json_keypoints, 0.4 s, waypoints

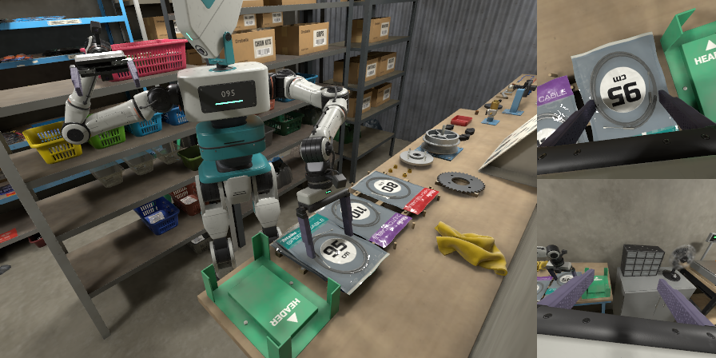R 336 -328 471, 93 22 -29, 23 -97 0, 128. L 660 170 62, 25 8 -97, 33 -94 0, 128. Base. Camera 1199 -106 610, -85 19 -50, 25 97 -7
{"right": {"points": [224.0, -354.0, 505.6, 319.0, -255.9, 470.5, 352.7, -400.0, 470.9]}, "left": {"points": [630.5, 159.7, 177.5, 684.2, 99.9, 61.7, 635.8, 239.7, 61.6]}, "base": [0.0, 0.0, 0.000]}

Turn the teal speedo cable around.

{"right": {"points": [224.1, -354.1, 505.6, 319.0, -256.0, 470.5, 352.8, -400.1, 470.9]}, "left": {"points": [607.1, 165.7, 177.8, 645.5, 100.3, 58.9, 597.1, 240.2, 58.5]}}
